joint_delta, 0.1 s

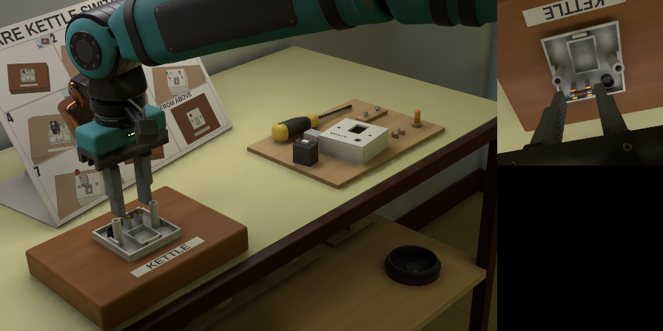R joints -13 4 103 0 72 14, 674 141 82, 0 0 -100, 3 100 0, 34. Camera -66 643 577, 64 -62 -46, -72 -70 -5

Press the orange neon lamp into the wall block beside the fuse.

R529485491500525446500
